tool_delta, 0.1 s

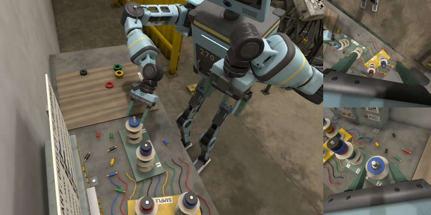R -46 783 646, -31 76 -57, -87 1 49, 62. L 231 496 493, 0 100 0, 69 0 -72, 110. Base. Camera 1755, 6 74 67, 100 -9 0

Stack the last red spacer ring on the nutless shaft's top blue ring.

R481521464500500500500 L500500500 B500500500
